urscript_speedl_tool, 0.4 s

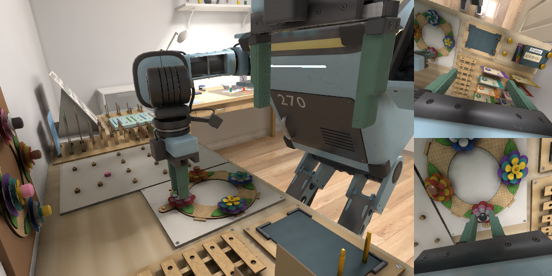R -73 262 450, 0 100 0, 49 0 -87, 27. L 98 58 258, 0 100 0, 55 0 -84, 110. Base. Camera 298, -2 33 94, 100 7 0

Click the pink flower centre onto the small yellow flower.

speedl(in_tool([-0.011, -0.023, -0.049, 0.00, 0.00, 0.00]), a=5) # right
rq_move(193) # right
speedl(in_tool([0.000, 0.000, 0.000, 0.00, 0.00, 0.00]), a=5) # left
rq_move(0) # left
set_base([0.000, 0.000, 0.000])
